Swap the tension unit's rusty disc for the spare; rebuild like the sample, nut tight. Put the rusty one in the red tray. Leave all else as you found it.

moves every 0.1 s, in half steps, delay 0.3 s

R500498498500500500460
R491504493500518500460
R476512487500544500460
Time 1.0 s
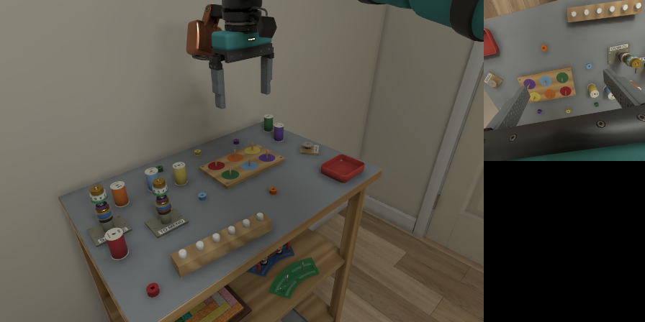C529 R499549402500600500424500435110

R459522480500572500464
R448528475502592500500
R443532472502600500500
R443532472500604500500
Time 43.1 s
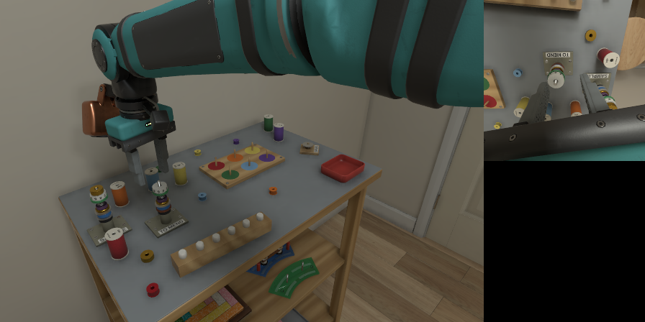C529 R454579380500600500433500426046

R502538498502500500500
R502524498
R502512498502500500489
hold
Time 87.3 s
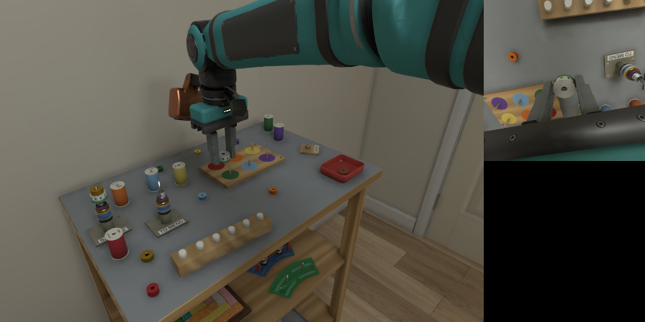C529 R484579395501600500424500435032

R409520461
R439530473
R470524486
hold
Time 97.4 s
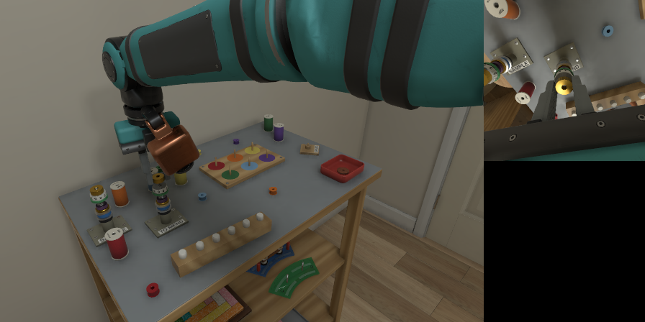C529 R454584383500600500589500546023

R502502500500508500500
R502502500500546500500
R502502500500588500500
R502502500500618500500
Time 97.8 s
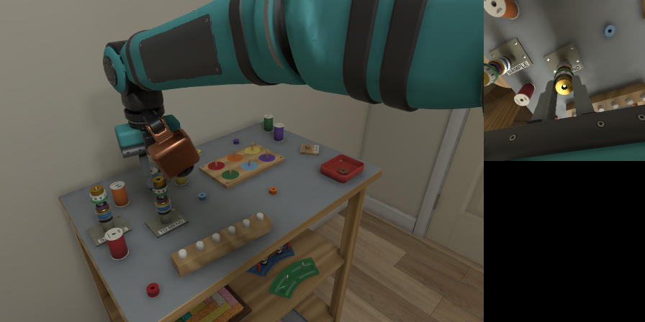C529 R454585383500600500589500546023

R502502500500626500500
R502502500500628500500
R502502500500628500500
R502502500500628500500
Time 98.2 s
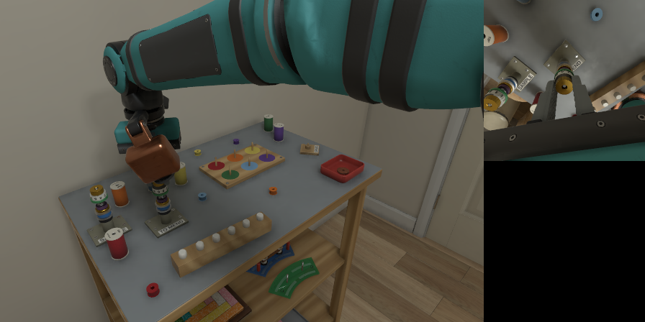C529 R454585383500600500600500501023

R502502500500626500500
R502502500502626500500
R502502500502628500500
R502502500500628500500
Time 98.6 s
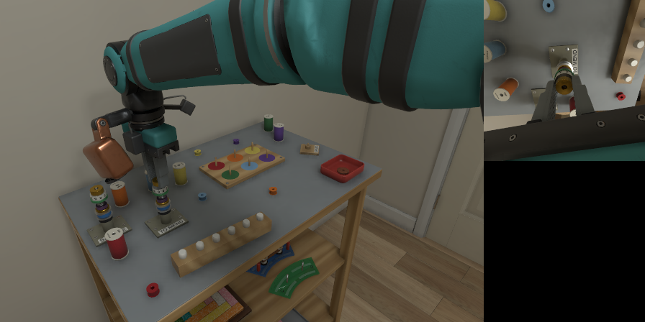C529 R454585383500600500568500427023

R502502500500628502500
R502502500502628500500
R502502500502628500500
R502502500502628500500
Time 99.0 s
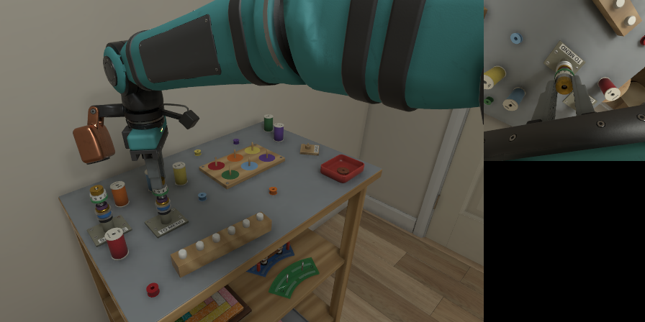C529 R454585383500600500493500400023

R502502500502628500500
R502502500502628500500
R502502500502628500500
R502502500502628500500
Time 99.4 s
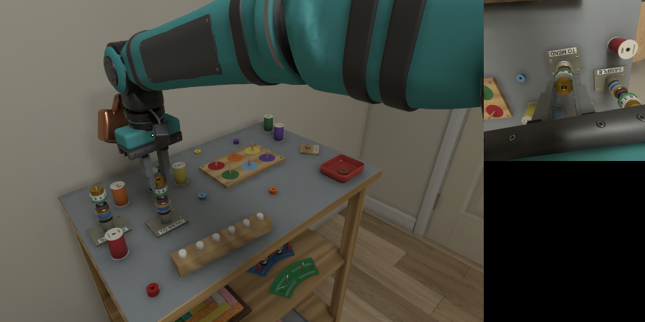C529 R454585383500600500422500438023

R502502500500628500500
R502502500500626500500
R502502500500626500500
R502502500500628500500
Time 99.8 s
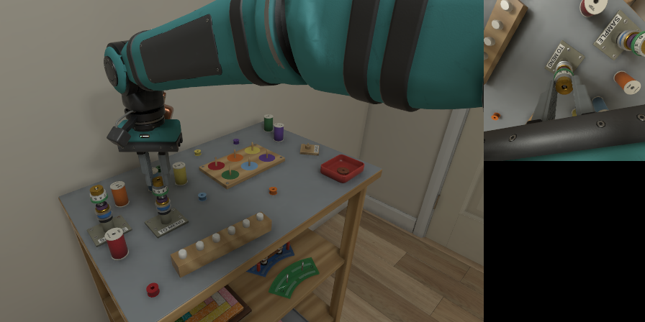C529 R454586383500600500401500516023

R502502500500628500500
R504502499500628500500
R504502499500628500500
R504502499500628500500
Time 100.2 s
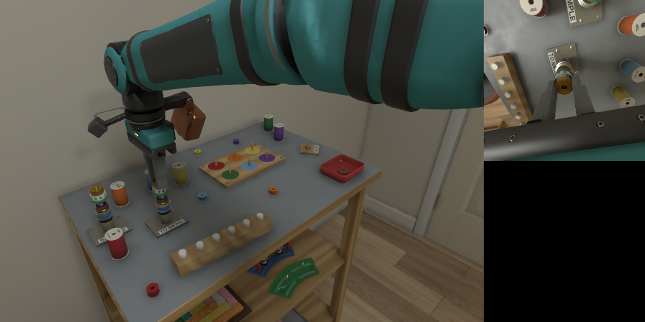C529 R454586383500600500445500583023

R504502499500620500500
R502502500500582500500
hold
hold
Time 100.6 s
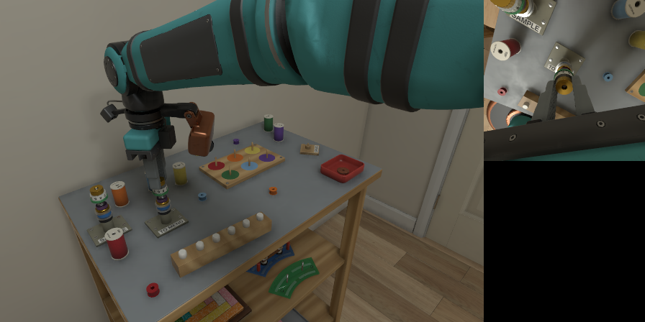C529 R454586383500600500524500597023

R504502499500502500500
hold
R502498500500500500500
hold
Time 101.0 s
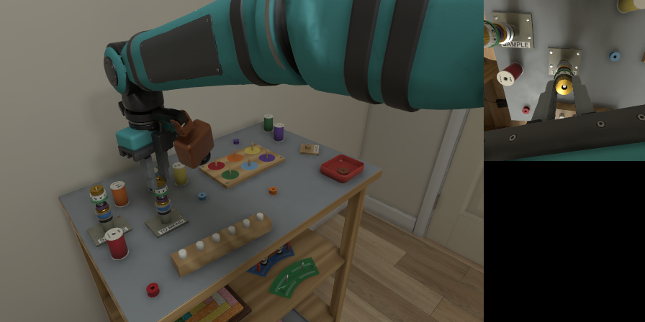C529 R454586383500600500557500582023

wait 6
R502498500500500500511
hold
hold
R502498498500472500500
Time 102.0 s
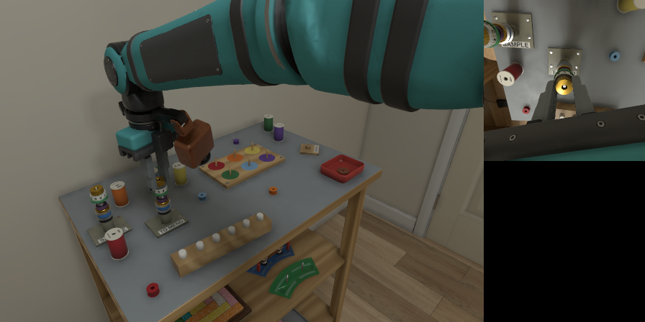C529 R454586383500600500557500582023

R502500498500428500500
R502500498500390500500
R502500498502376500500
R502498498502374500500
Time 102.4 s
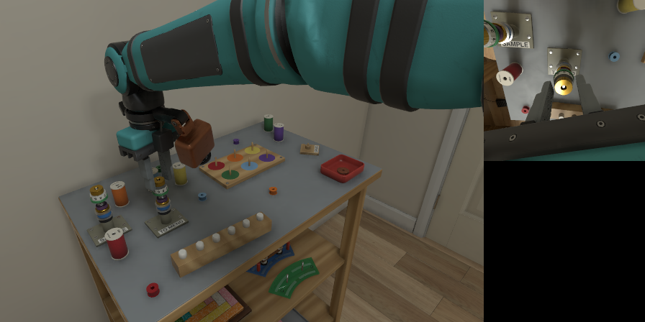C529 R454586383500600500553500585034

R502498498502374500500
R502498498500374500500
R500498498500374500500
R500496500500374500500
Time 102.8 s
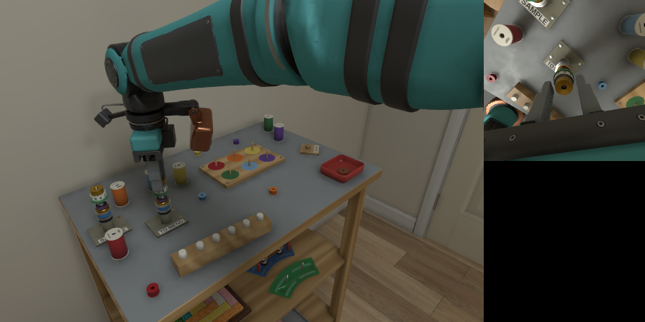C529 R454586383500600500481500598034

R502496500500372500500
R502498500500374500500
R502498498500374500500
R502498498500374500500
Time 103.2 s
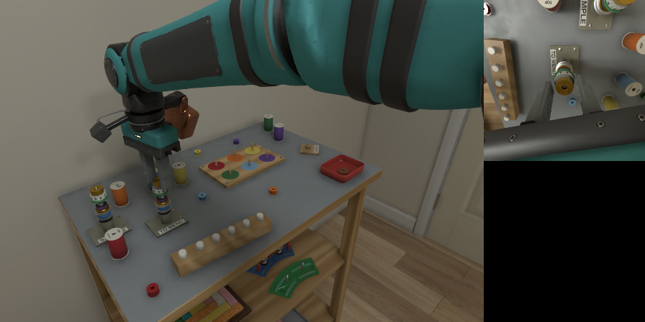C529 R454586383500600500415500552034

R502496498500374500500
R502496498500374502500
R500496500500374502500
R502498500500372500500
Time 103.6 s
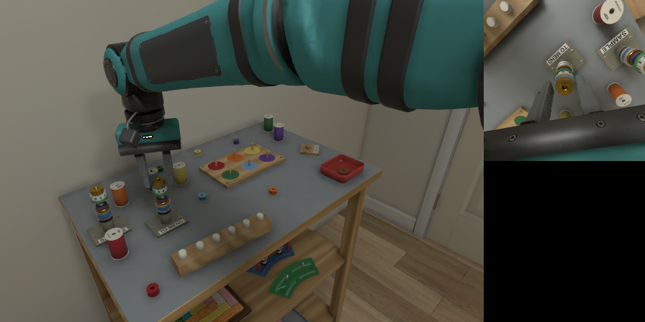C529 R454586383501600500404501472034

R502498500500374500500
R502498498500374500500
R502496498500374500500
R500498498500374500500
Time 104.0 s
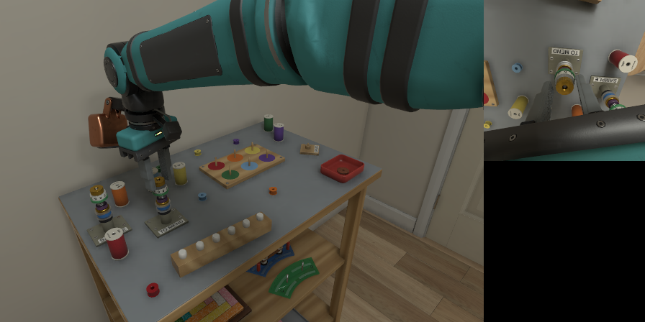C529 R454586383500600500455500411034

R500498500500374500500
R502498500500374500500
R502496500500374498500
R502496498500374498500
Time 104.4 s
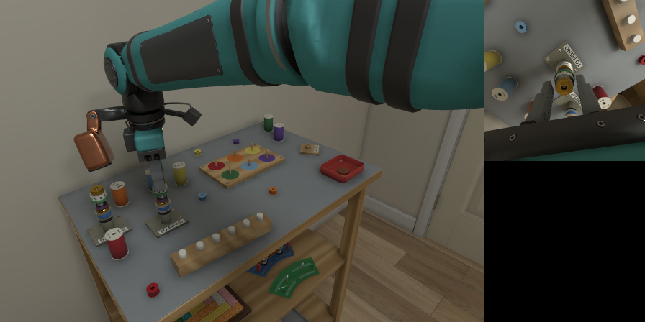C529 R454586383500600501536501407034

R500498498500374498500
R502498498500374500500
R502498498500374500500
R502496500500402500500
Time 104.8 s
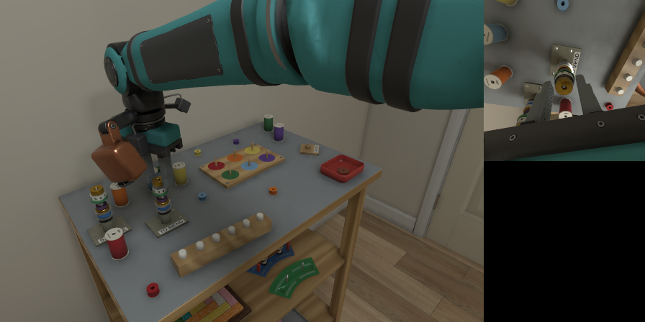C529 R454586383500600501593500463034

R500498500500446498500
hold
R500498498
hold
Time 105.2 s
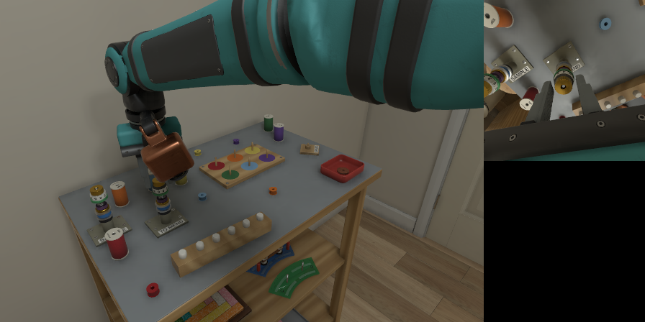C529 R454586383500600500592500539034

R502496498500500500483
hold
hold
hold
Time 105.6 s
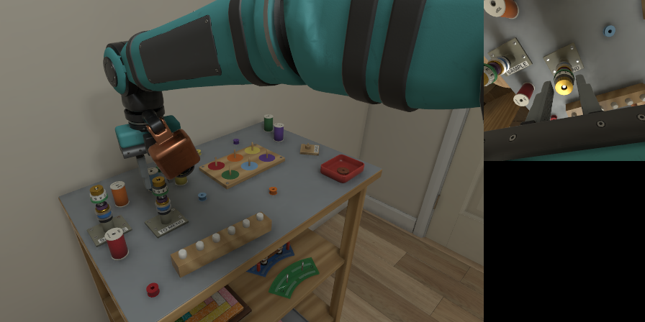C529 R454586383500600500589500546034

hold
R502498500500530500500
R502498500500574500490
R502498500500610500500
R502498500500624502500
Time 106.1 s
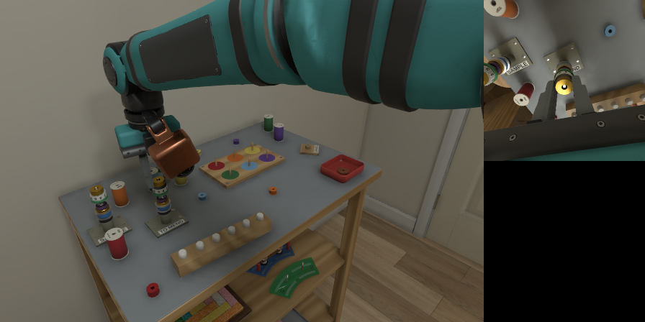C529 R454586383500600500589500545024

R502498500500626502500
R502498500500626500500
R502498500502628500500
R502498500502628500500
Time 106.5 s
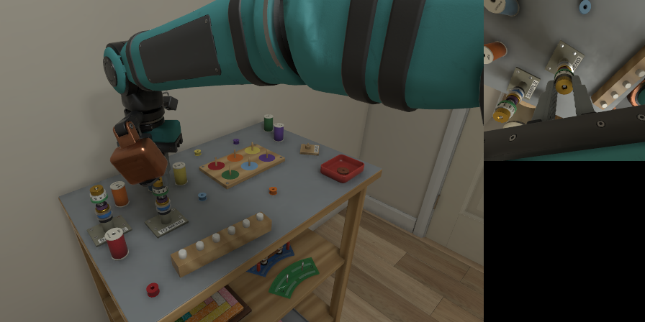C529 R454586383500600500598500478023

R502498500502628500500
R502498500502626502500
R502498500502626502500
R502498500502626500500
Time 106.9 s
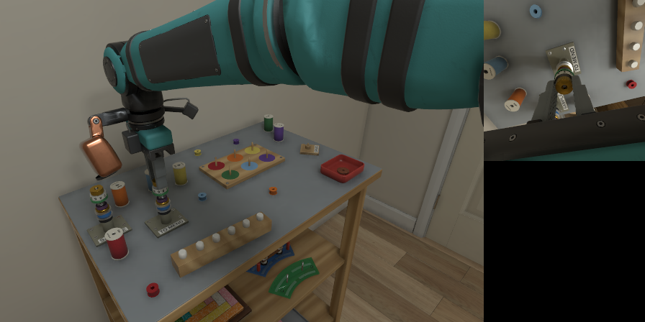C529 R454586383501600500550499413023

R502498500502626500500
R502498500502626500500
R502498500502626500500
R502498500502626500500
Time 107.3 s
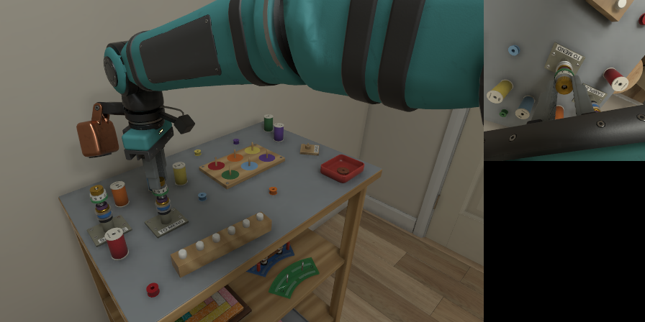C529 R454586383500600500470500405023

R502498500502626500500
R502498500500626500500
R502498500500626500500
R502498500500626500500
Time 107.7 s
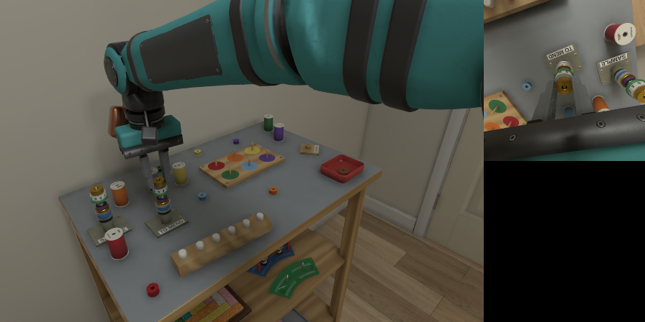C529 R454586383500600500410500457023

R502498500500628500500
R502498500500628500500
R502498500500626500500
R502498500500626500500
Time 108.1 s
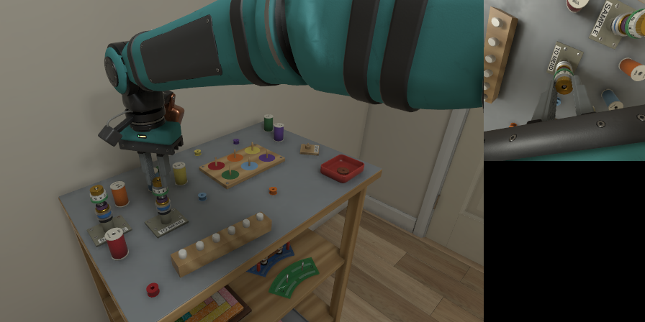C529 R454586383500600500407500538023

R502498500500626500500
R502498500500626500500
R502498500500626500500
R502498500500626500500
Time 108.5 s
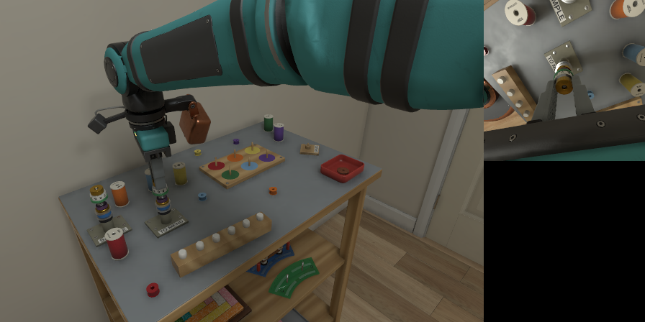C529 R454586383500600500466500594023

R502498500500598500500
R502498500500554500500
hold
hold
